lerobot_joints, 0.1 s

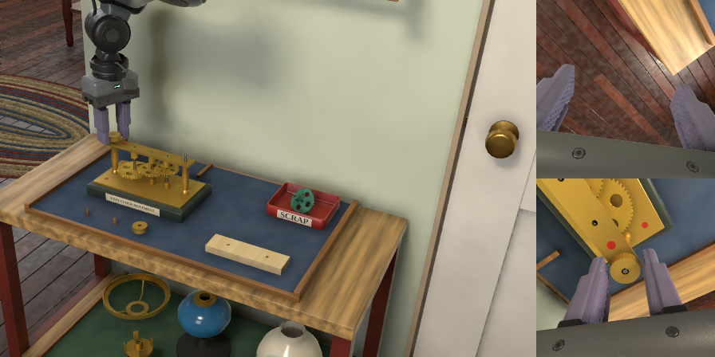R joints 57 52 -86 102 -71 -24 72, 396 -278 127, 0 0 -100, -89 46 0, 34. L joints 74 17 -94 99 -75 -14 -63, 393 -11 217, -2 -16 -99, -79 -60 11, 94. Torso joints 548. Base. Camera -637 -917 723, 83 26 -50, 33 -94 6
{"right_j1.pos": 56.8, "right_j2.pos": 52.4, "right_j3.pos": -86.3, "right_j4.pos": 102.0, "right_j5.pos": -70.7, "right_j6.pos": -24.0, "right_j7.pos": 72.0, "right_grip.pos": 36, "left_j1.pos": 73.5, "left_j2.pos": 16.7, "left_j3.pos": -93.7, "left_j4.pos": 99.4, "left_j5.pos": -75.1, "left_j6.pos": -14.4, "left_j7.pos": -62.7, "left_grip.pos": 100, "t1.pos": 547.7, "forward.pos": 0.0, "left.pos": 0.0, "turn_left.pos": 0.0}

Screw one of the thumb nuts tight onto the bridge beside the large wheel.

{"right_j1.pos": 58.8, "right_j2.pos": 52.4, "right_j3.pos": -89.0, "right_j4.pos": 102.2, "right_j5.pos": -69.6, "right_j6.pos": -23.0, "right_j7.pos": 42.8, "right_grip.pos": 36, "left_j1.pos": 73.6, "left_j2.pos": 16.7, "left_j3.pos": -93.7, "left_j4.pos": 99.4, "left_j5.pos": -75.1, "left_j6.pos": -14.4, "left_j7.pos": -62.7, "left_grip.pos": 100, "t1.pos": 547.6, "forward.pos": -0.1, "left.pos": 0.0, "turn_left.pos": 0.0}
